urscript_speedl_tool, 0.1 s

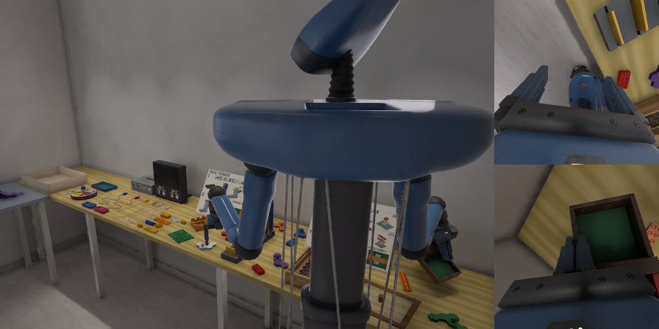R 822 744 1241, 26 94 -21, -94 20 -27, 8. L -135 726 1363, -1 100 3, 97 0 22, 94. Base. Camera 881, 0 26 96, 100 1 0

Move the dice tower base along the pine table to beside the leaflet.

speedl(in_tool([-0.049, 0.056, -0.045, -0.15, -0.39, 0.58]), a=5) # right
rq_move(255) # right
speedl(in_tool([0.000, 0.000, 0.000, 0.00, 0.00, 0.00]), a=5) # left
rq_move(0) # left
set_base([0.000, 0.000, 0.00])
